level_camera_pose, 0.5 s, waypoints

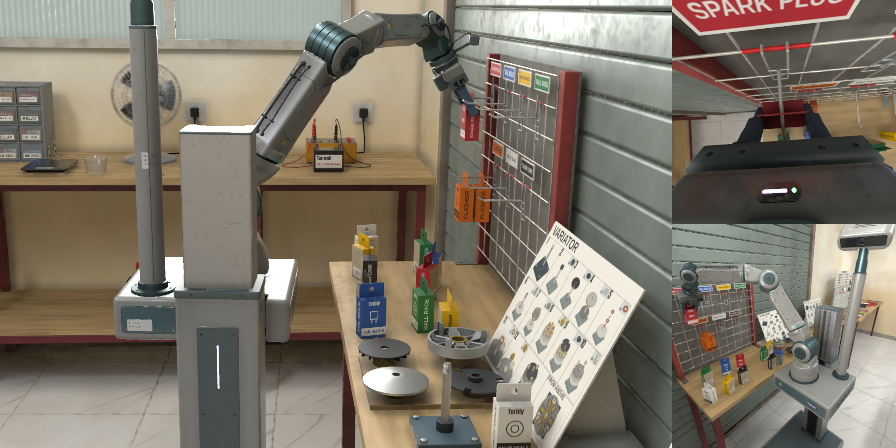R 334 246 2162, 51 86 3, 6 0 -100, 53. Base. Camera 674, 0 24 97, 100 -1 0
R583561791551586503506500400053 B500500500

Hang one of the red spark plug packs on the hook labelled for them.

R589562791551586503506500400051
